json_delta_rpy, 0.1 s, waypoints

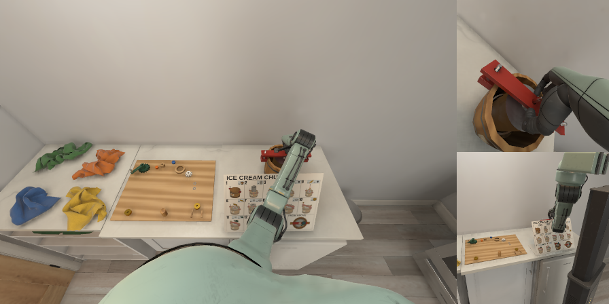R 510 -568 173, -6 -16 -99, 90 -44 1, 21, tips 22 29 129, 23 83 131, 8 54 75, -13 51 68. Base. Head -25 49. Camera 101 -34 872, 60 -28 -75, -43 -90 0

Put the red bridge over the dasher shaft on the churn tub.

{"arm": {"position": {"x": 0.4, "y": 2.9, "z": 25.2}, "rotation": {"roll": -0.3, "pitch": -0.7, "yaw": 0.0}, "grip": 0.22, "thumb": {"thumb_x": 0.0, "thumb_y": -4.2, "thumb_z": 0.0}, "index": {"index_x": 0.0, "index_y": 3.3, "index_z": 0.2}, "middle": {"middle_x": 0.0, "middle_y": -0.4, "middle_z": 0.3}, "ring": {"ring_x": 0.0, "ring_y": -0.9, "ring_z": 0.5}}, "base": {"forward": 0.7, "left": 0.0, "turn_left": 0.0}, "head": {"pan": 0.9, "tilt": 0.0}}
